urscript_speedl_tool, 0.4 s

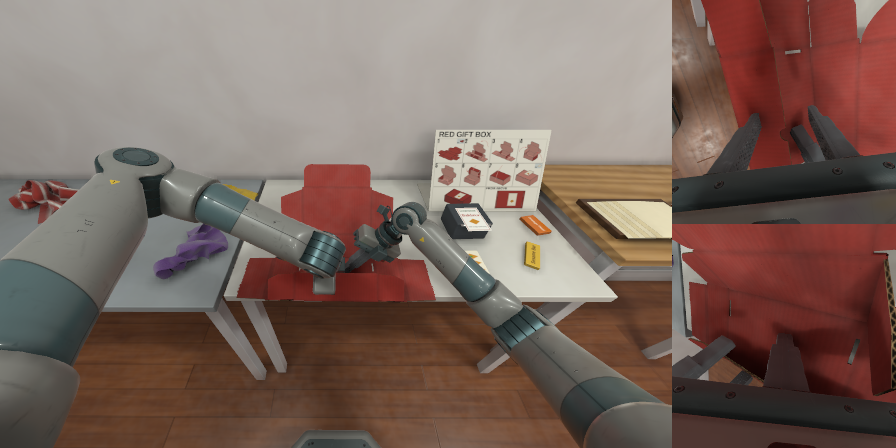R 31 618 453, -58 81 1, 81 58 0, 0. L -25 578 409, 0 88 47, 1 -47 88, 70. Base. Head 0 43. Camera 1435, 0 69 73, 100 0 0

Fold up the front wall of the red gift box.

speedl(in_tool([-0.001, 0.000, -0.001, 0.00, 0.00, 0.00]), a=5) # right
rq_move(255) # right
speedl(in_tool([0.006, -0.102, -0.058, 0.31, 0.01, -0.01]), a=5) # left
rq_move(115) # left
set_base([0.001, 0.000, -0.001])
set_head([0.00, 0.00])
